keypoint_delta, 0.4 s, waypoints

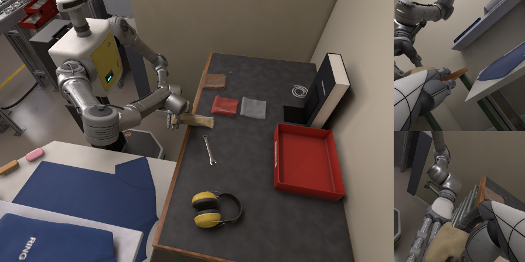R -93 881 791, -4 100 1, 21 0 98, 43, tips 14 21 134, 25 80 135, 7 81 136, -12 81 131. L -149 1001 815, 2 77 -64, -4 64 77, 39, tips 30 -105 101, 29 -155 105, 5 -166 110, -19 -157 105. Base. Camera 1820, -1 78 62, 100 1 0

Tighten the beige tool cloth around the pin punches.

R490502500505501517499500486t500508499i500496499m500497500r500499500 L492499502501502501501496495t500500500i500500500m500500500r500496495 B500500500
